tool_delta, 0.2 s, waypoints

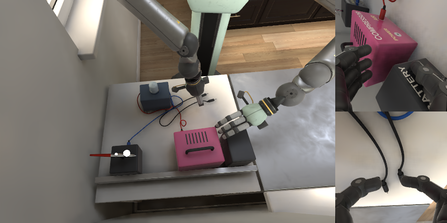R 106 674 436, 25 96 9, -19 -5 98, 26, tips 0 -23 129, 23 103 129, 0 21 131, -23 103 129. L 182 610 242, -76 59 -27, 50 80 33, 61, tips 0 41 145, 23 -38 146, 0 -38 147, -23 -38 147. Base. Camera 1470, -5 88 47, 100 6 0

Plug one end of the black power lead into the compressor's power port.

R481510516499500496499t500500500i500500500m500500500r500500500 L505492488500499501498t500498500i500500500m500500500r500500500 B500500500
